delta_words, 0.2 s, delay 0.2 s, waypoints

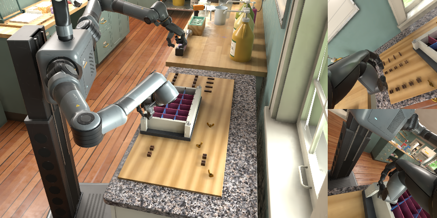R -84 771 1129, -13 98 16, -59 -20 78, 4, tips 17 30 108, 25 56 109, 6 45 65, -13 42 58. L 73 657 1607, 0 100 0, -99 0 11, 9, tips 17 -29 108, 25 -64 109, 6 -44 75, -13 -40 67. Base. Camera 874, 0 55 84, 100 0 0

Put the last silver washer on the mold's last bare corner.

R right 1 down 6 near 1 tipnear 4 tipright 3 close 4t502505498i500496498m500500500r500499501 L right 0 cw 1 open 1t500500500i499500500m500500500r500500500 B500500500
